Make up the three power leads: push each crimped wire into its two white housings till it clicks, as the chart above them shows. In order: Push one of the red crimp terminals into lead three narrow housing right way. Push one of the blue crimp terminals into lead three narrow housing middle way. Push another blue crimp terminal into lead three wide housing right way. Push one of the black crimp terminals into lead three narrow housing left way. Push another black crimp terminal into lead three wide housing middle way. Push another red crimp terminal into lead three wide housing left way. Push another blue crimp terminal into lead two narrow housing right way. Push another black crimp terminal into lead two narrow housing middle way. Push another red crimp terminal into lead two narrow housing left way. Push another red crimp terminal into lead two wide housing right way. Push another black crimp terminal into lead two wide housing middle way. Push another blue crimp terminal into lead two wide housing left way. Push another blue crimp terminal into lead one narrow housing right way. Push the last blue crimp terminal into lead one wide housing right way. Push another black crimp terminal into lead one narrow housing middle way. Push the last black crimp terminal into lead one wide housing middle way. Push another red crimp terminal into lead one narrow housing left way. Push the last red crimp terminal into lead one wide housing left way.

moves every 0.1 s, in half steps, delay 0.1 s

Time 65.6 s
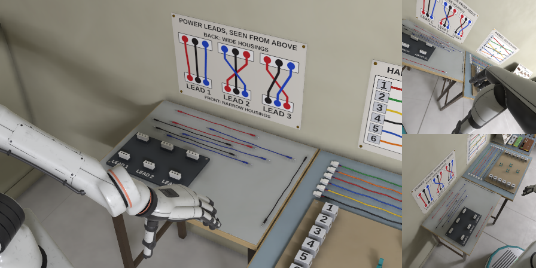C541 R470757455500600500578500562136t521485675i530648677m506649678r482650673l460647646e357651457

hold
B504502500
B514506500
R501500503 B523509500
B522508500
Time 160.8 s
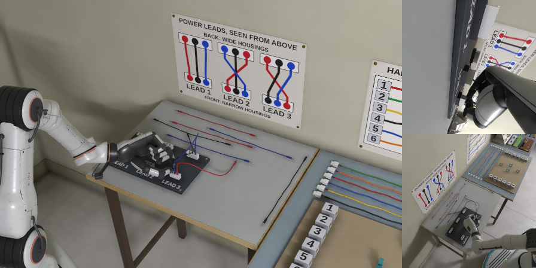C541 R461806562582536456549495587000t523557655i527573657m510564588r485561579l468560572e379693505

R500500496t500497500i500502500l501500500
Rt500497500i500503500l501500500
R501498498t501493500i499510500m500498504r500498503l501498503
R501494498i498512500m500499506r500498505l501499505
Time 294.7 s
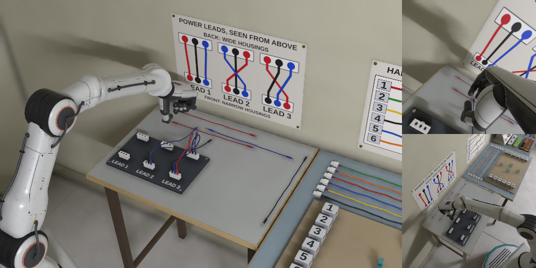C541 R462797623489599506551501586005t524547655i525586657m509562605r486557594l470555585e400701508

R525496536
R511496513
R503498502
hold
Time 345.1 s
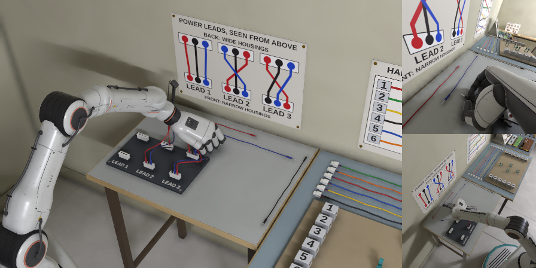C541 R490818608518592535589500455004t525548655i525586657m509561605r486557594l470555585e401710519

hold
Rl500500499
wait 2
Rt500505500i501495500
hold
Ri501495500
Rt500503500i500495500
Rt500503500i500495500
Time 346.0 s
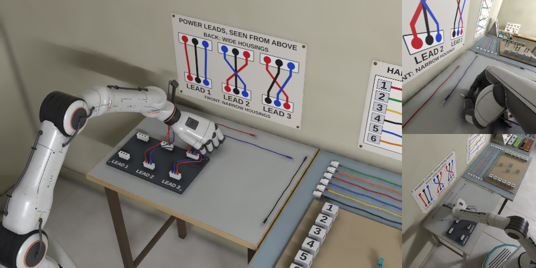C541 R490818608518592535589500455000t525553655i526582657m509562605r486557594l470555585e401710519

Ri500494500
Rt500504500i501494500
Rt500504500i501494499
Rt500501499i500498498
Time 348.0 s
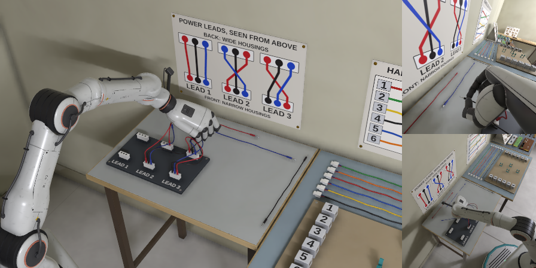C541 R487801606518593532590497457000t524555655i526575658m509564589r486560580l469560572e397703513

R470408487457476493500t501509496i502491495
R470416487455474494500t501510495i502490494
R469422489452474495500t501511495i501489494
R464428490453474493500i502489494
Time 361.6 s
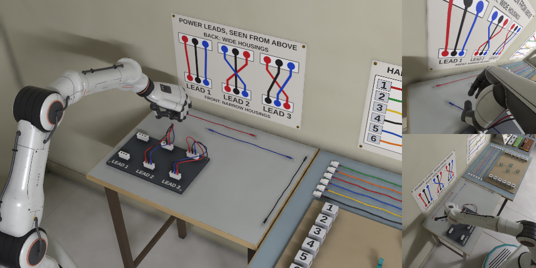C541 R459797622497598520599500516004t524548655i525586657m509561605r486557594l470555585e389698510

hold
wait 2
R497520510509502501500
R494542522520502502500
R492556528524502503500
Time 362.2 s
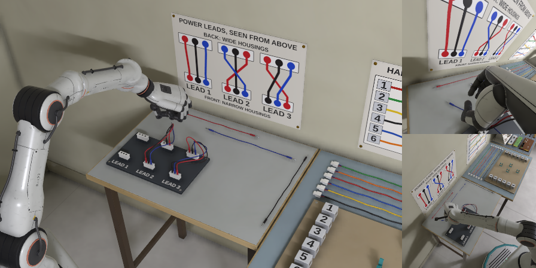C541 R459798623497597522599500515004t524548655i525586657m509561605r486557594l470555585e390699511

R494552526527504502500
R493552519520502502500
R494548510511500502500
R497538505
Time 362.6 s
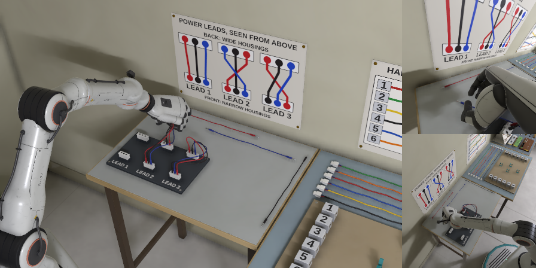C541 R457810630495593537599500514004t524548655i525586657m509561605r486557594l470555585e391702514

R499530502
R500516500
R501506498
R499502497
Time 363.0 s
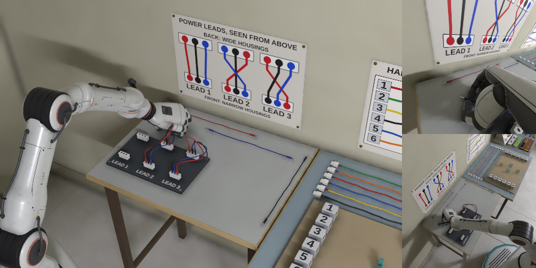C541 R457817631495592539599500514004t524548655i525586657m509561605r486557594l470555585e392704517

R499502497
hold
Rt500499500
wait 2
Rt500504500i501495500
hold
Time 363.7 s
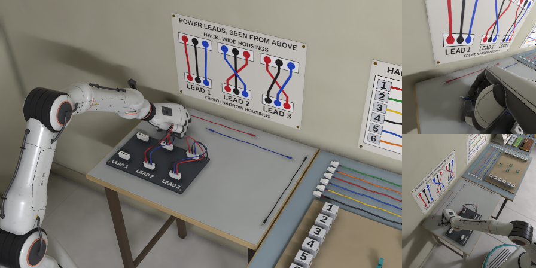C541 R457818631495592539599500514004t524548654i525586657m509561605r486557594l470555585e392704517

Rt500504500i501495500
Rt499503500i500495500
Ri500495500
Rt499503500i500495500
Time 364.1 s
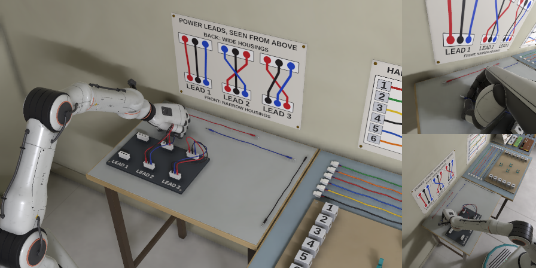C541 R457818631495592539599500514000t525552654i526580657m509562605r486557594l470555585e392704517

Rt500503500i501496500
Rt500504501
Rt500499501i500499500
Rt500501499i500497498m499500500r500500499l500500499
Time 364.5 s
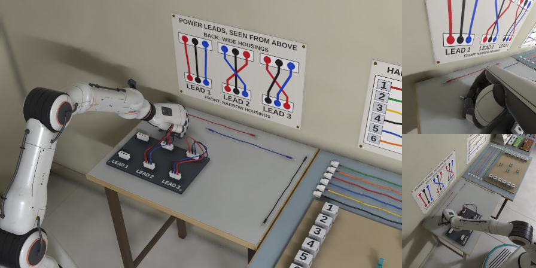C541 R457818631495592539599500514000t525555655i527575657m509562605r486557594l470555585e392704517

Rt501504497i501494496m500500496r500500496l501500496
Rt501507496i502492495m500500495
Rr500500496l501501496
Rm500500495r500500496l501501496
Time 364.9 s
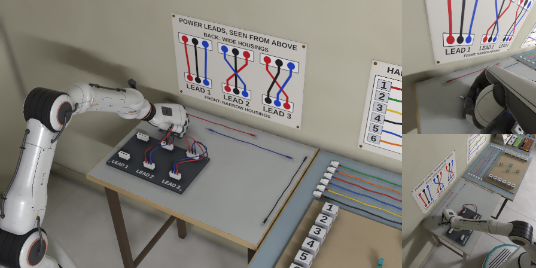C541 R457818631495592539599500514000t525554654i527575656m509562602r486557591l470555582e393705517

Rr500500496
Rm500500496r500501496l500501497
Rm500500496r500501496l500501497
R499490497t501509496i501492496m500500496r500501496l500501497
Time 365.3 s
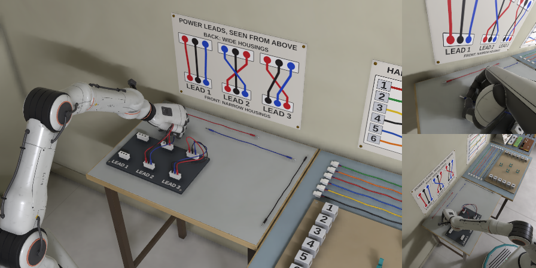C541 R457818631495592539599500514000t525555654i528574656m509562596r486557586l470556578e392704517

R499476495m500500496r499501496l500501497
R500458493t501506497i500494497m500501496l500501497
R498442487t501504498i500497498r499502498l500501498
R496424484495500497500i500496498m500502498l500501499
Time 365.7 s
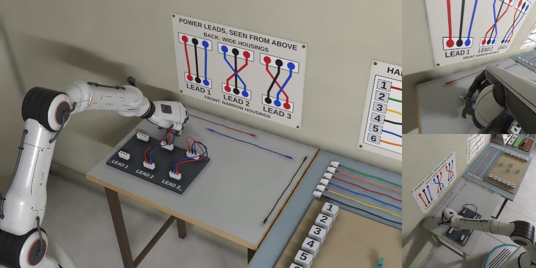C541 R457814630495592539599500514000t525555654i527574657m509562591r486558581l469558574e392703515

R492408479484496492500t501504498i501497498r500502499
R488396477470490487500t501505498i501496498r500502499
R486396473457484482500t501506497i501495497
R484400472451482477500t501507497i501494497
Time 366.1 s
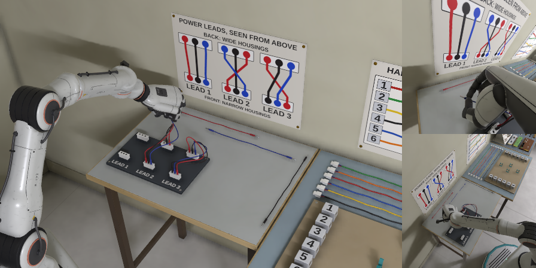C541 R456795626500596529598495517000t525555654i527574657m509564589r486560580l469559573e387697508

R482406471449484476500t501508496i501493496
R479418473449484476500t501509496i501492496
R475424476449482476500
R470428475449484476500
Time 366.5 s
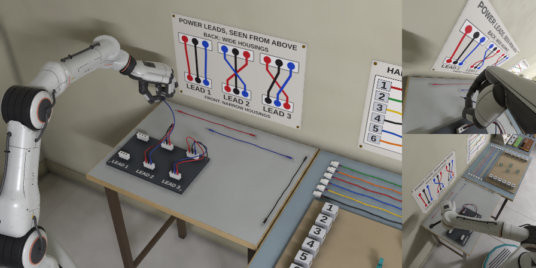C541 R453775618516599494594487532000t525555654i527574657m509564589r486561580l469559573e383696509

R462432477449484476500t502509495
R458452477447484475500
R457484474447484475500
R472526474449484476500
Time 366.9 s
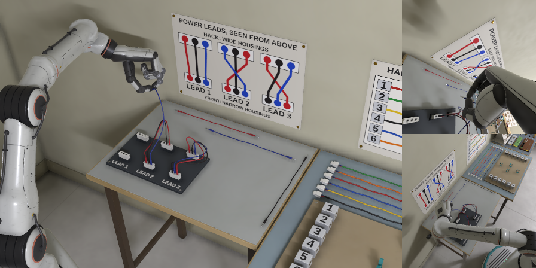C541 R447760611536586463586486549000t524555654i527574657m509564589r486561580l469559573e378698513

R494564478447484475500
R516594481449484476500
R527612481449484476500
R529608482458488480500t501508496i501493496
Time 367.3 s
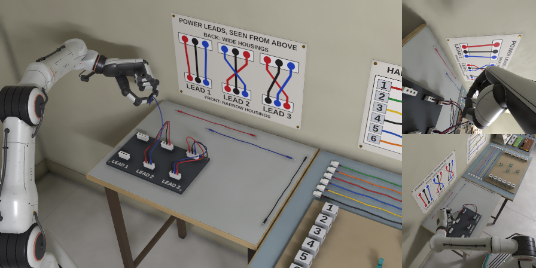C541 R446771606555559441577493564000t524555654i527574657m509564589r486561580l469559573e375703521

R526602480472492488500t501507496i501494496
R522584483487494495500i502493496
R516566484495496497500t502509495i502492495
R510542487
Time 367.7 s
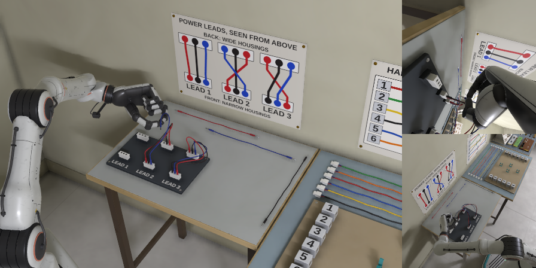C541 R452791602565538434572500570000t524555654i527575657m509564589r486561580l469559573e377712530

R504516493t501508496i500493496
R500502496502500501500i501492496
Rt501506497i501495497r500501499
Rt501504498i501497498
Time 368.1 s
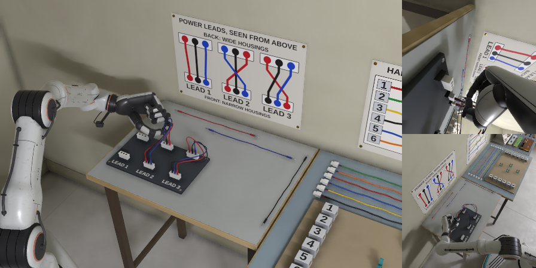C541 R454797601565537434571500570000t524555654i526575657m509564589r486561580l469559573e378714531

hold
hold
hold
R499500497
R497502493497500498500
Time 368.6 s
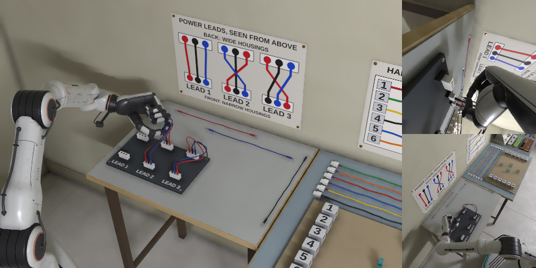C541 R454797601565537434571500570000t525555654i527575657m509564589r486561579l469559572e378714531

R496506491495498497500
R496506491
R496506491
R499504495
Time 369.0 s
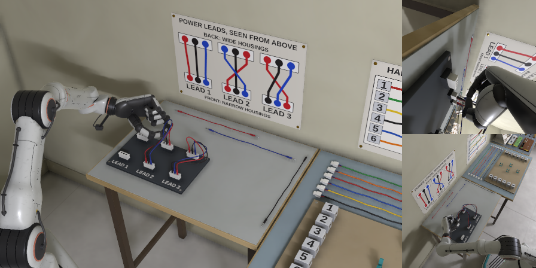C541 R453799599566535434571501571000t525555654i527575657m509564589r486561579l469559572e377714531

R500506496
R499504497
R499504497
R499502497
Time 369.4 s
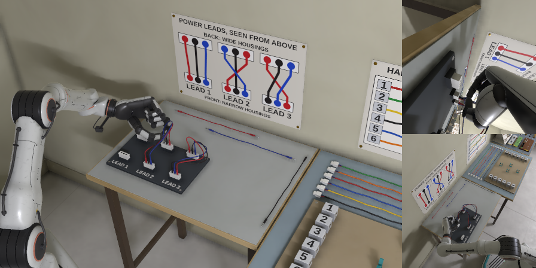C541 R453800599566535434571501571000t525555654i527575657m509564589r486561579l469559572e377714531

R499502497
R499502497
R499502497
R499504497i500496498
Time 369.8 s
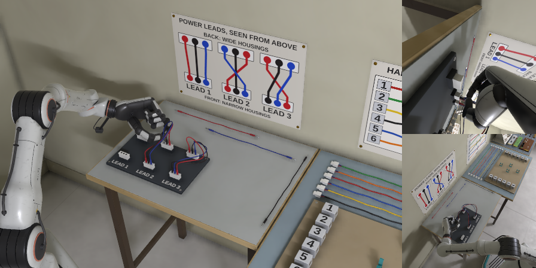C541 R453801599566535434571501571000t524555654i527575657m509564589r486561579l469559572e377715532

R499504497t502506497i501494497
R499496497
Rt502507496i501493496
Ri501493497
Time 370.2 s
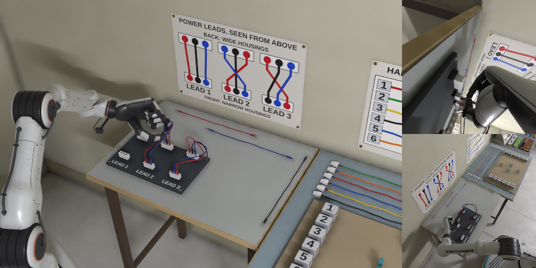C541 R453801599566535434571501571000t525555654i527575657m509564589r486561579l469559572e377715532

hold
R501498498
hold
Rt501505497i500496498m500500499l500501499
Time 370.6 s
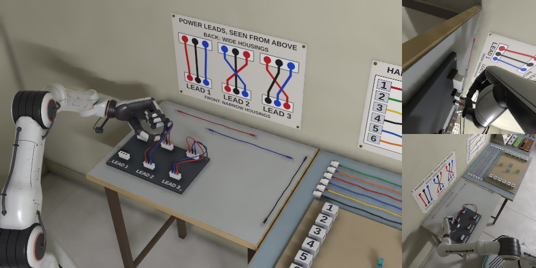C541 R453801599566535434571501571000t525555654i527574657m509564589r486561579l469559572e377715532

R502498497t501504498i500497499
R503498495
R503500495m500500501l501499501
R505500496
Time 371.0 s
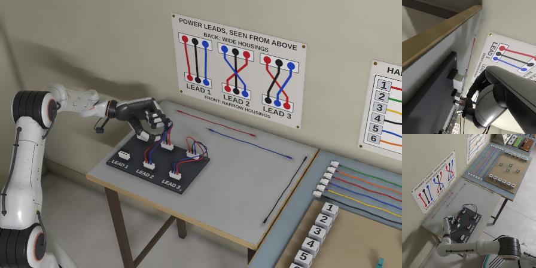C541 R453801599566535434571501571000t525555654i526574657m509564588r486561579l468560572e377715532

R505500496
R503498495
R502500497
hold
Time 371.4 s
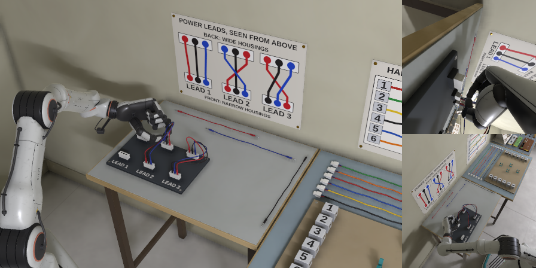C541 R454802598566535434571501571000t525555654i526575657m509564589r486561579l469559572e378715532

R497500498
R494498499
R491498499
R494498499t501505498i501496498
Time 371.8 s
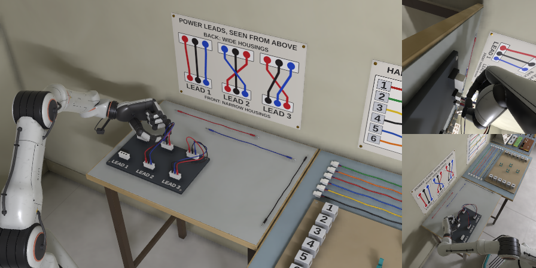C541 R454802599566535434571501571000t525555654i526575657m509564589r486561579l469559572e378715532

R497500498
hold
Rt501506497i501495497
R499500497t501505498
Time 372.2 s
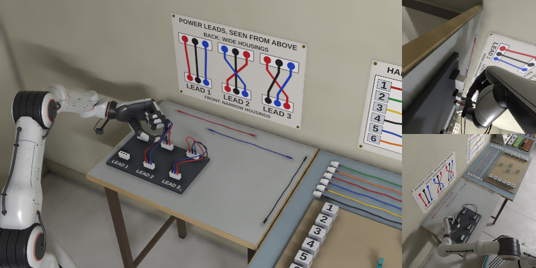C541 R453802599566535434571501571000t525555655i527575658m509564589r486561579l469559572e377715532

hold
Rt501505497
Rt501506497i501494497
Rt501507496i501493496
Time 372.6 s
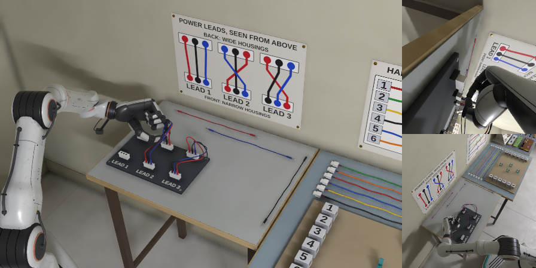C541 R453802599566535434571501571000t525555655i527575657m509564589r486561579l469559572e377715532

Rt502511494i502490494m500500501r499499501
Rt503518491i504483490m500499502l501500501
R499500497t503520489i504481488m500500501
Rt504522487i505479486
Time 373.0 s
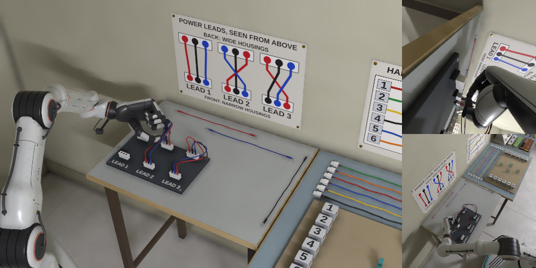C541 R453802599566535434571501571000t525555654i526575657m509564590r485561580l469559573e377715532

Rt504523486i505477485m500501499r500501499l500500499
hold
hold
R497502498
hold
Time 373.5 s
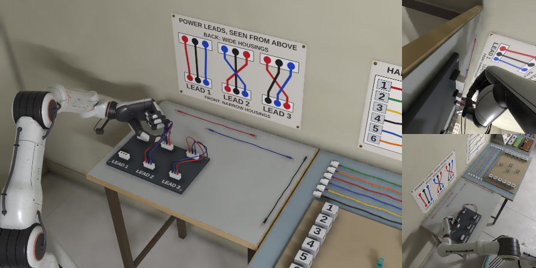C541 R453802599566535434571500571000t524556655i526575658m509564589r485561580l468559572e377715532

hold
R499500497500500500500
R498502499501500498500
R498504499502500497500
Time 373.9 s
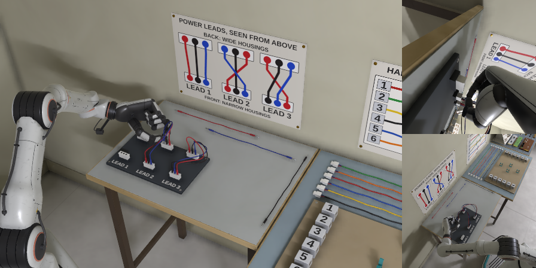C541 R453802599566535434571500571000t524556655i526575658m509564589r485561580l468559572e377716532

R498504496
R498504496501500498500
R496504495502500497500
R497504493502500497500
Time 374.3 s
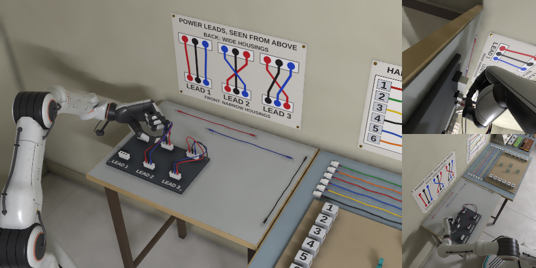C541 R453803599567535434571498570000t524556655i526575658m509564589r485561580l468559572e377716533

R497504493502500497500
R499504495
R500506496
R502508497
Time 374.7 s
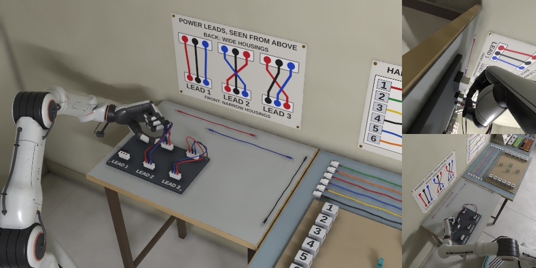C541 R453804599568534435571495570000t524556655i526575658m509564589r485561580l468559572e377716533

R500508496
R498508492
R498510492
R498510492
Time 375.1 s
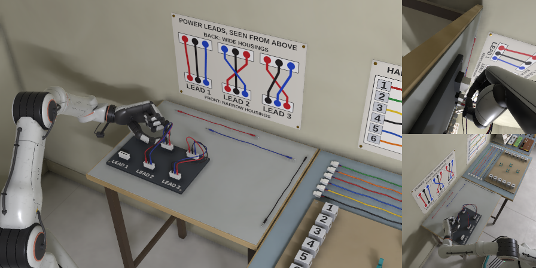C541 R453804599568534435571495571000t524556655i526575658m509564589r485561580l468559572e377717533

R498512492
R500512493
R501512494
R501512494
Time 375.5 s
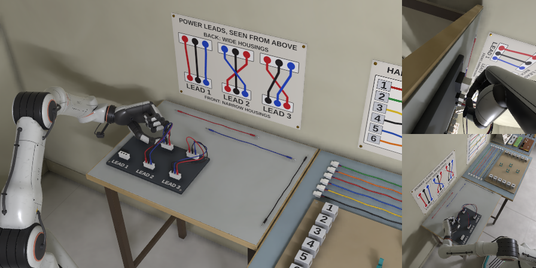C541 R453805599568534435571495571000t523556655i526575658m509564589r485561580l468559572e377717533

hold
R500512493
R498512492
R498510492
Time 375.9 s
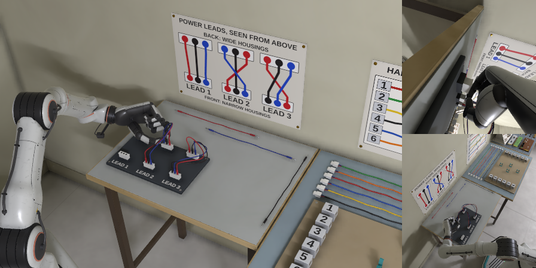C541 R453806599568534435571495571000t523556655i526575658m509564589r485561580l468559572e377717534

R498508492
R500508493
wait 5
Rt503512494i502488493
Rt499500500i500499500
R500506493t500499500i500501500
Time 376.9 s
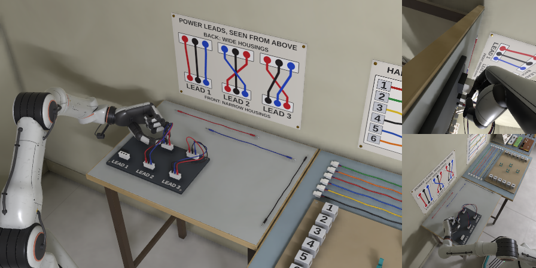C541 R453806599568534435571495571000t523556655i526575658m509564589r485561580l468559572e377718534

R500504493t500498500i500502500
Rt500497500i500502500
R501502494t500496500i500503500
R502500497t501492500i499510500m500498504r500497504l501498504
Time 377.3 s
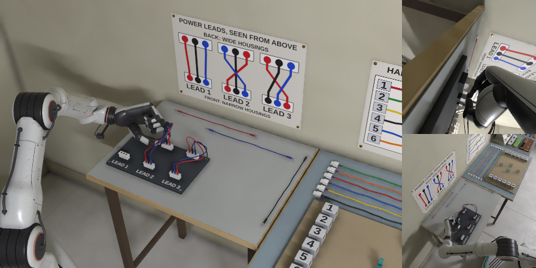C541 R453806598567534435571495570000t523554655i526577657m509564589r485561580l468559572e377717534

R502498497t501494500i498512500m500499505r500496505
R498496499t501497500i498511500m500497511r500497509l501498508
R492492505i500502500m499499510r500499507l501499506
R486482512504498500500t501500500i501497500m499500509r500500506
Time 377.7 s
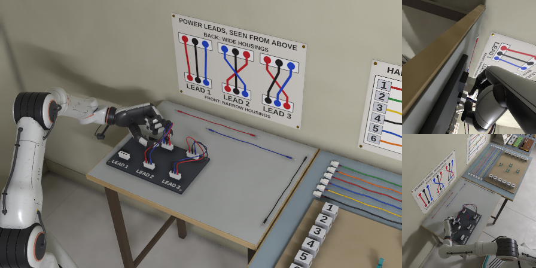C541 R453806598567534434571496570006t523547655i525589657m509562596r486557586l469557577e377717534

R483468518509498501500m500500503l500500502
R489446522513502510500m500501503r500500503l500500502
R499434521514506523500r500500503l501500502
R517430515518508536500l501500502
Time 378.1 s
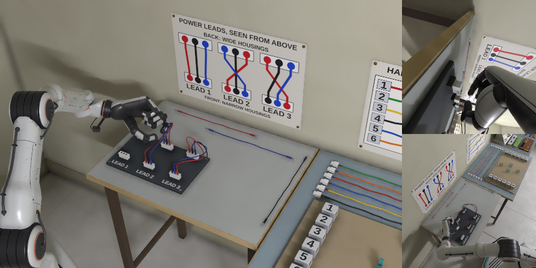C541 R450800602566539437571494570005t524547655i526586657m509561604r486557592l469556582e376715532

R532436510519510546500l501499502
R547446507520510552500
R555460505523506551500
R560472505526500550500
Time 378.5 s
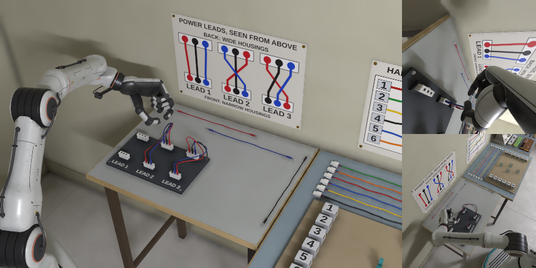C541 R455788606545565439575509565005t524547655i526586657m509562605r486557594l470555585e382708524

R561478506530496551500
R566484507535494547500
R569490506537492543500
R570496504542490539500
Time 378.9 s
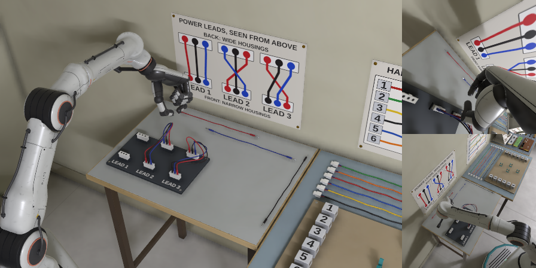C541 R466785609517587454568523569005t524547655i526586657m509562605r486557594l470555585e394706518

R573500506547492535500
R578504507550494530500
R584512508550496525500
R589522507547502519500
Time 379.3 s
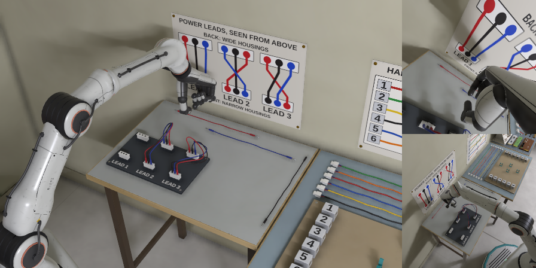C541 R480786613494598484557517581005t524547655i526586657m509562605r486557594l470555585e406707512

R589536507541508513500
R571546505525508508500
R551548505512506503500
R526532504
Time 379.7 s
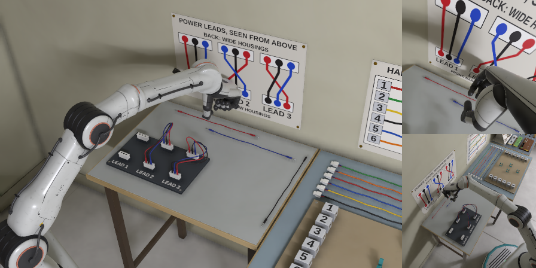C541 R498792616483598510557502582005t524547655i526586657m509562605r486557594l470555585e419715510

R508512498
hold
hold
hold
